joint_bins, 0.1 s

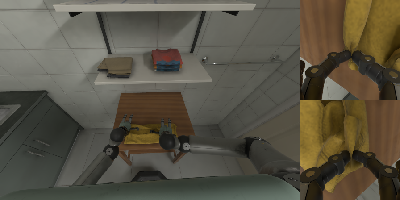R joints 33 42 -86 126 7 -91 88, 425 -124 838, 57 -13 -81, 80 -15 59, 0, tips 0 -7 145, 23 77 145, 0 10 147, -23 79 145. L joints -9 21 -32 118 20 -64 14, 491 138 813, 63 -6 -78, -77 7 -63, 0, tips 0 12 145, 23 -77 145, 0 -5 147, -23 -77 145. Torso joints 783. Base. Head -3 49. Camera 131 -5 1507, 66 -3 -75, -5 -100 0

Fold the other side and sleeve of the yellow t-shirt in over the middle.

141 126 111 126 126 127 144 1 128 128 128 128 128 128 128 128 128 128 128 128 124 128 130 127 125 137 126 0 128 128 128 128 128 128 128 128 128 128 128 128 127 128 128 128 128 128
